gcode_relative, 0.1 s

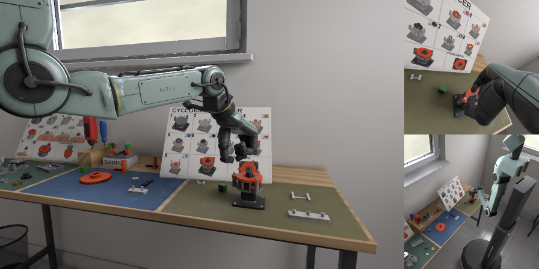R 492 -192 898, 0 0 -100, 90 -43 0, 3, tips 22 40 128, 24 73 130, 8 52 89, -13 48 80. Base. Camera -147 -390 1096, 89 42 -17, 43 -90 -1

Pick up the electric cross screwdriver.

G91 G1 X-0.1 Y0.0 Z2.5 A0.0 B0.0 C0.0 S3.1
